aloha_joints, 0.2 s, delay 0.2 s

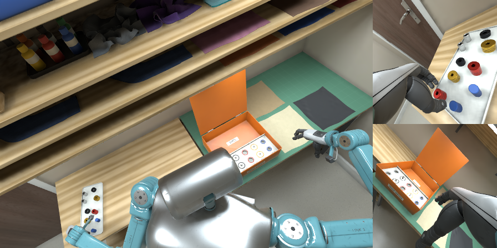R joints 88 77 -73 106 105 -64 -24, 471 -327 263, 0 0 -100, 63 78 0, 96, tips 15 -12 123, 21 106 124, 4 106 125. L joints -46 2 87 95 44 -56 16, -159 663 39, 0 0 -100, 10 -99 0, 43, tips 15 -18 124, 21 -76 125, 4 -76 125. Torso joints 307. Base. Camera -56 -77 1178, 48 29 -83, 29 -94 -16
[-0.798, 0.029, 1.521, 1.657, 0.760, -0.972, 0.275, 0.45, 0.015, -0.018, 0.124, 0.021, -0.076, 0.125, 0.004, -0.076, 0.125, 1.539, 1.336, -1.282, 1.849, 1.829, -1.114, -0.423, 1.00, 0.015, -0.012, 0.123, 0.021, 0.106, 0.124, 0.004, 0.106, 0.125, 0.307, 0.000, 0.000, 0.000]

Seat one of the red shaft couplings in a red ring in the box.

[-0.788, 0.029, 1.513, 1.640, 0.753, -0.956, 0.269, 0.45, 0.015, -0.018, 0.124, 0.021, -0.076, 0.125, 0.004, -0.076, 0.125, 1.539, 1.336, -1.282, 1.849, 1.829, -1.114, -0.423, 1.00, 0.015, -0.012, 0.123, 0.021, 0.106, 0.124, 0.004, 0.106, 0.125, 0.307, 0.000, 0.000, 0.000]
